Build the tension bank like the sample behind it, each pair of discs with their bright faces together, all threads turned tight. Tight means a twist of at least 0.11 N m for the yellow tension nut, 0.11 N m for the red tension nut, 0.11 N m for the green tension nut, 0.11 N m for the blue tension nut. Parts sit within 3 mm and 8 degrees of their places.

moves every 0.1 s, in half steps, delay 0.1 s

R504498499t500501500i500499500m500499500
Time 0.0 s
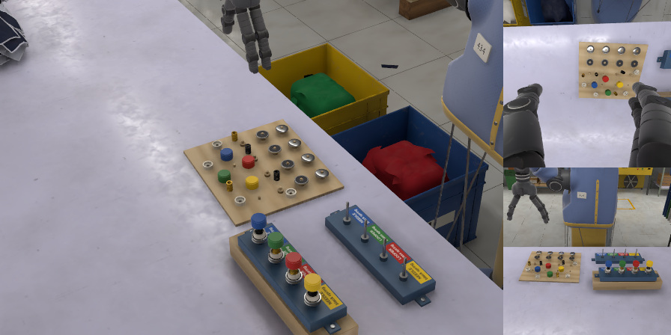C539 R486738657500600501541501409152t500408677i515590678m485590678e529631759

R502500498t500509500i500491500m500491500
R502504498t500512500i500488500m500488500
Rt500511500i500489500m500489500
Rt500509499i500490499m500490499
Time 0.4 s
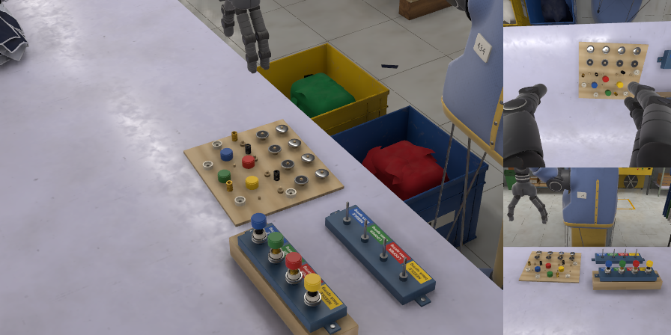C539 R486738657500600501541501409137t500420677i515578679m485578679e529632758

Rt500507499i500489499m500489499
R504498499t500506500i500489500m500489500
Rt500506500i500488500m500488500
Rt500507500i500488500m500488500
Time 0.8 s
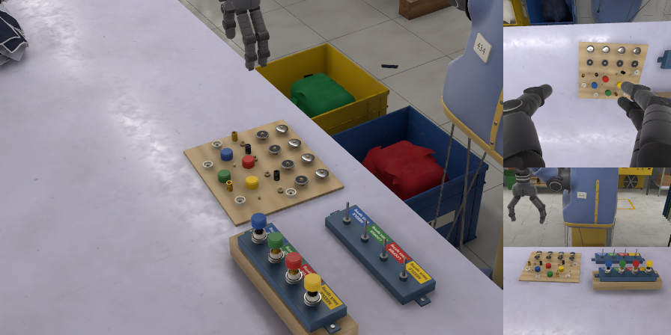C539 R486739657500600500541500409113t500429677i515564678m485564678e529632759

Rt500508500i500488500m500488500
R505494497t500508500i500488500m500488500
Rt500509500i500488500m500488500
Rt500509500i500495500m500495500
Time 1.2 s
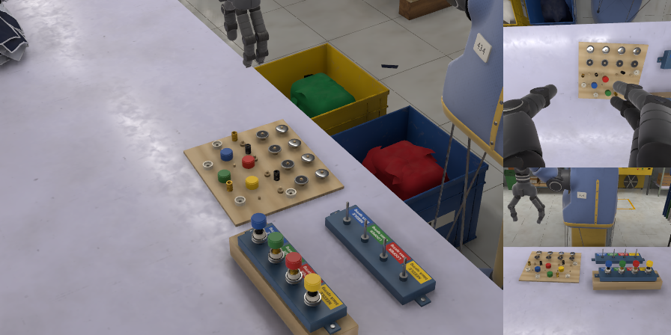C539 R487738657500600500541500409088t500439677i515549678m485549678e529632758

R504498499t500509500i500495500m500495500
Rt500509500i500497500m500497500
Rt500510500
Rt500502500i500496500m500496500
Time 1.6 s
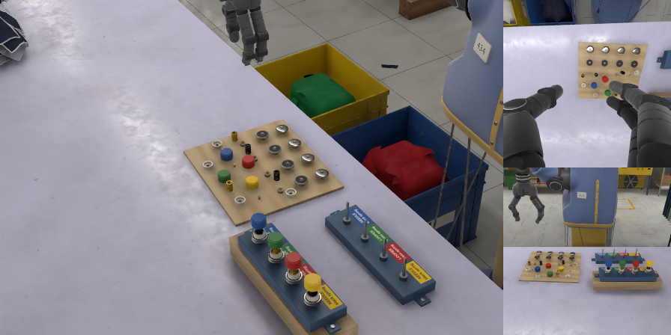C539 R487738657500600500541500409076t500448677i515547678m485547678e529632758

Rt500502500i500499500m500499500
R501496504t500505500i500496500m500496500 B499500502
R498496510500502500500t500513499i500492499m500492499 B498501504
R497498518500504500500t500502500i500499500m500499500 B497502507
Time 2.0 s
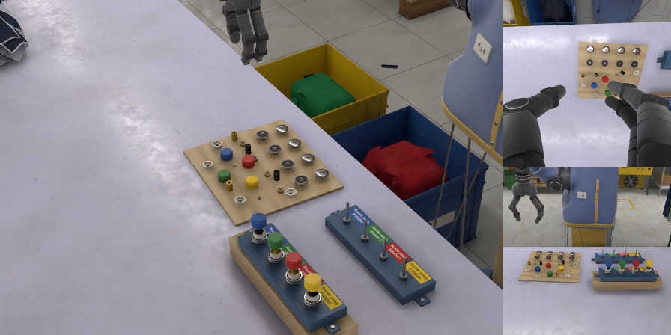C539 R487738657500600500541500409066t500454677i515543678m485543678e529632759

R495498524500504500500i500503500m500503500 B496502510
R492496531500504500500t500495500 B494503513
R489496537500506502500 B493504516
R488496542502508502500 B492504518
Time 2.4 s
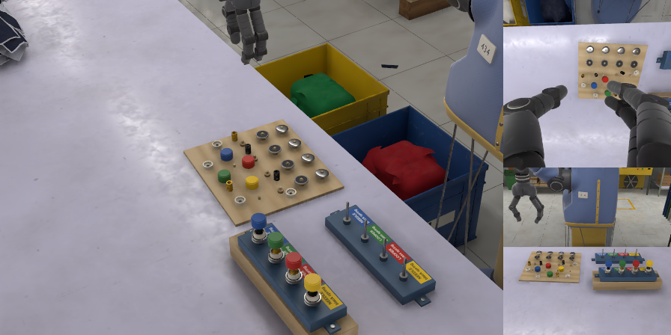C539 R487738657500600500541500409069t500453676i515545678m485545678e530634759

R487498546502508500500e503520535 B492504520
R484498550500508500500 B491505521
R481498553500508500500 B490505522
R483498556502510500500 B490505523
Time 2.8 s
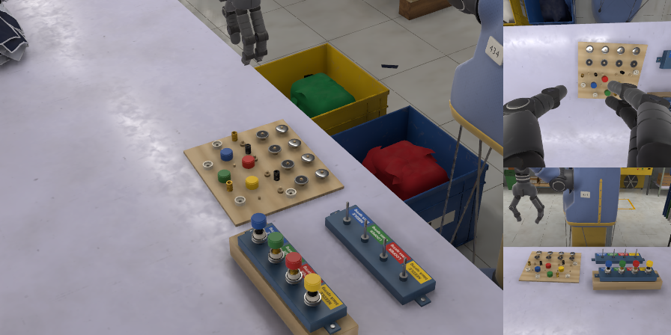C539 R486738657500600500541500409070t500453676i515545678m485545678e529637759

R483498556502510500500 B490505524
R483498556502510500500 B489505524
R483498554502508500500e506526542 B489505523
R484498552502508500500 B490505522
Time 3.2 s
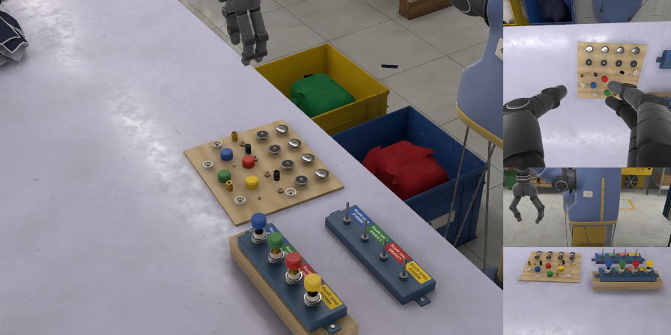C539 R487738657500600500541500409070t500453676i515545678m485545678e529641758

R484498548500508500500 B491505521
R485496544500508502500 B492504519
R488498540502506502500 B493504517
R489496535502504500500 B494503515
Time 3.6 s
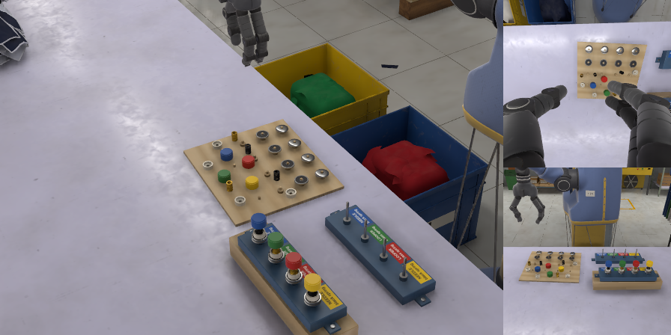C539 R487738656500600500542500409070t500453676i515545678m485545678e529645758

R493498527502504500500 B494503512
R494498519500504500500 B496502509
R499496514 B497501507
R500496508500502500500
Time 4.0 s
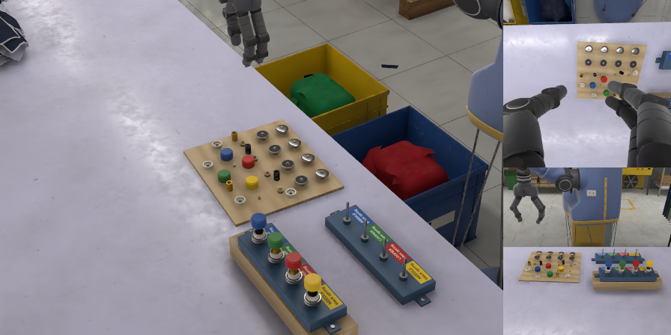C539 R487738656500600500542500409070t500453676i515545678m485545678e529647758

R500498512502502500500 B499501502
R498498518502504500500 B499501503
R498498520 B498502506
R495496527500504500500e508506520 B497503509
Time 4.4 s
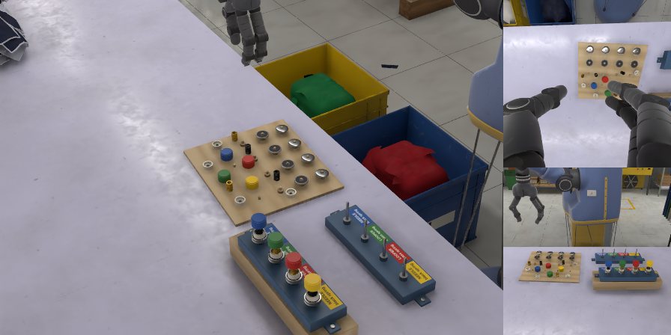C539 R486739658500600501541501409070t500453676i515545678m485545678e530648758

R491496535500506500500e515502525 B495504512
R490496541500506502500e519502528 B494505515
R488498549500506502500e520504533 B493506518
R486496552502508500500e520504533 B493507520
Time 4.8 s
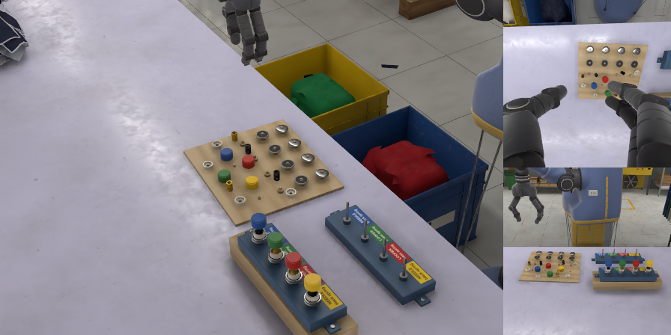C539 R487738658500600500541500409070t500453676i515545678m485545678e533647758

R482498558502510500500e520504533 B492507521
R482498562502510500500e524504535 B491508522
R481496564500508500500e525502538 B491508523
R483496566500508500500e525502538 B491508524
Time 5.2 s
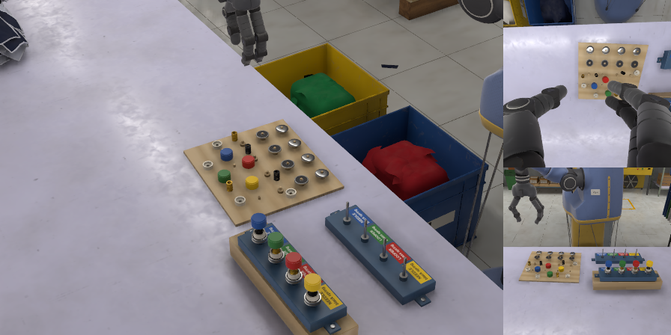C539 R487738658500600500541500409070t500453676i515545678m485545678e536648756

R481498564502510502500e526502536 B491507523
R482500562502510502500e524502531 B491507523
R482498560502508500500e522502531 B492507522
R485496556502508500500e519500526 B492507520
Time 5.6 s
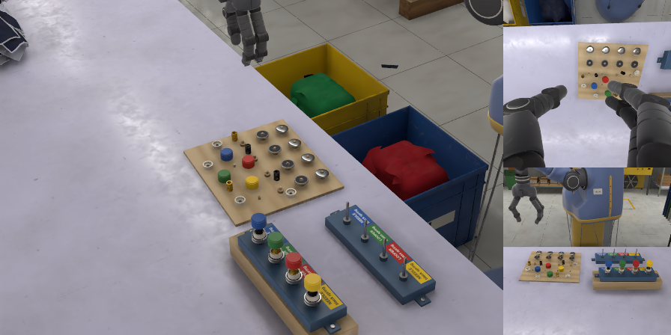C539 R486738658500600500541500409070t500453676i515545678m485545678e540648754

R486498550502508500500e518502524 B493507518
R489496545502506500500e516502522 B494506516
R491496537500506500500e513502519 B495505514
R492498529e507502514 B495503511
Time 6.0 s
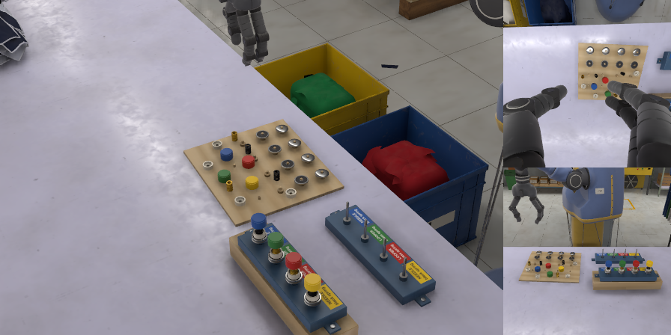C539 R487738658500600500541500409070t500453676i515545678m485545678e543648752

R496498522502504502500 B497502508
R500498512 B498502505
R500496498500500500500
R500496498 B499501502
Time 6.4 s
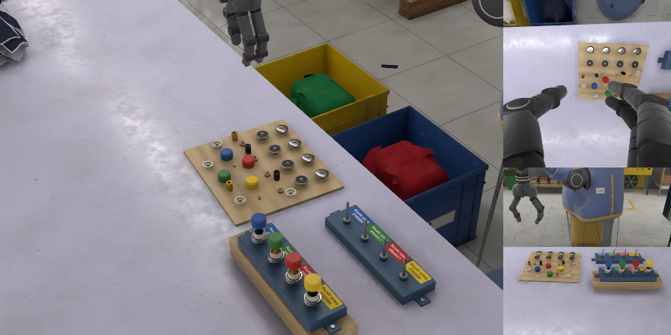C539 R487738658500600500541501409070t500453676i515545678m485545678e544648751

R498496510500502500500 B499502505
R495498524e506504513 B498503508
R493496533500504500500e511502516 B497504511
R492494541500506500500e514502521 B496506514
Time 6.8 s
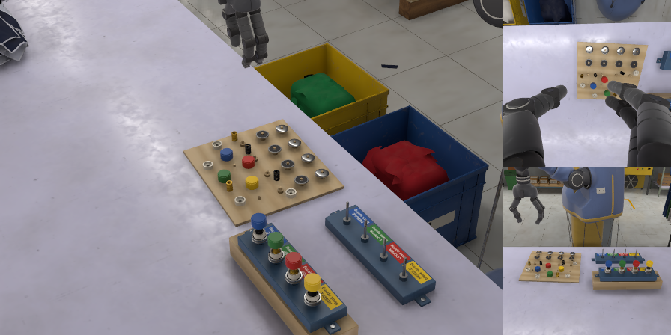C539 R486738658500600500541500409070t500453676i515545678m485545678e545647750

R490496549500506502500e516504523 B496507516
R487496555502508502500e517504526 B495508518
R484498562502508500500e519504526 B494508521
R481498566502508500500e521502529 B494509522
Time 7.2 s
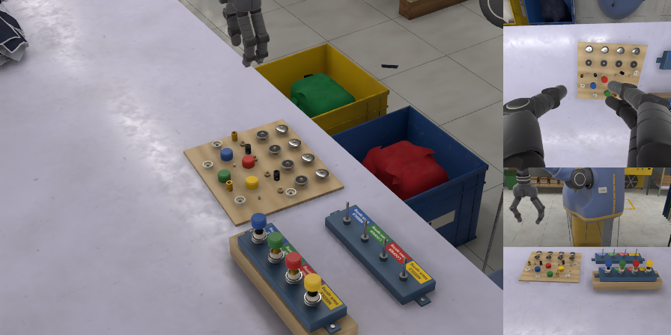C539 R487738658500600500541500409070t500453676i515545678m485545678e549648748

R481496568500510500500e521502529 B494510523
R482496570500510500500e520502531 B493510523
R482498570502510500500e521502529 B493510524
R482496570502508502500e519502526 B494509523
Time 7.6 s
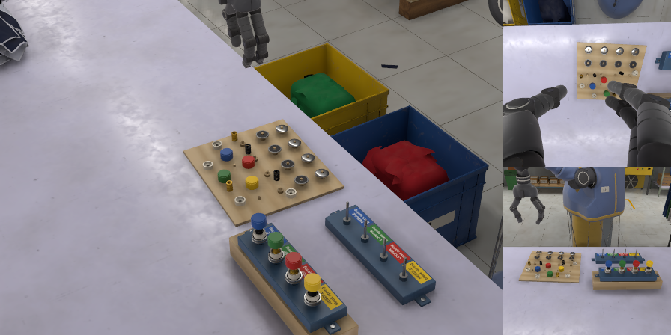C539 R487738658500600500541500409070t500453676i515545678m485545678e553648745

R481498566502508500500e519504526 B494509522
R481498564502508500500e518502524 B494509521
R484498560502508500500e516502522 B494509520
R488496553502508502500e515502519 B495508518
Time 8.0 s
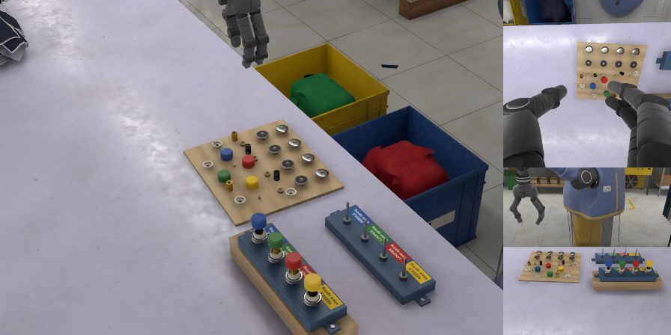C539 R487738658500600500541500409070t500453676i515545678m485545678e557648742

R489496545500506500500 B496506516
R490498539500504500500 B496505513
R490498531500504500500 B497504510
R496496522 B498503507
